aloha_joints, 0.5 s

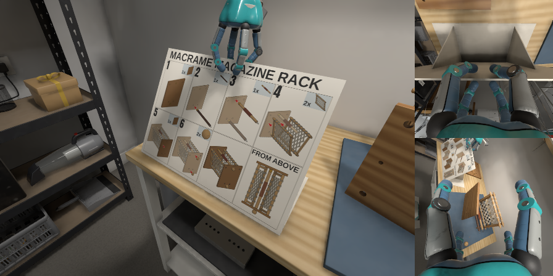R joints -7 70 42 139 -72 65 -95, 331 -311 480, 60 65 -46, 74 -67 3, 126, tips 0 -73 123, 72 0 123, 0 72 123, -72 0 123. L joints 74 41 -62 62 -94 99 -13, 548 261 253, -16 1 -99, 67 -74 -12, 33, tips 0 23 123, 23 0 123, 0 -24 123, -24 0 123. Torso joints 567. Base. Head 35 35. Camera 148 50 379, 67 47 -57, 57 -82 0
[1.289, 0.715, -1.085, 1.088, -1.643, 1.735, -0.223, 0.26, 0.000, 0.023, 0.123, 0.023, 0.000, 0.123, 0.000, -0.024, 0.123, -0.024, 0.000, 0.123, -0.122, 1.228, 0.742, 2.428, -1.253, 1.132, -1.664, 1.00, 0.000, -0.073, 0.123, 0.072, 0.000, 0.123, 0.000, 0.072, 0.123, -0.072, 0.000, 0.123, 0.567, 0.000, 0.000, 0.000, 0.610, 0.610]

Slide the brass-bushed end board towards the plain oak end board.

[1.289, 0.715, -1.085, 1.088, -1.643, 1.735, -0.223, 0.10, 0.000, 0.011, 0.123, 0.012, 0.000, 0.124, 0.000, -0.013, 0.124, -0.013, 0.000, 0.124, -0.122, 1.227, 0.742, 2.428, -1.253, 1.132, -1.664, 1.00, 0.000, -0.073, 0.123, 0.072, 0.000, 0.123, 0.000, 0.072, 0.123, -0.072, 0.000, 0.123, 0.567, 0.000, 0.000, 0.000, 0.610, 0.610]
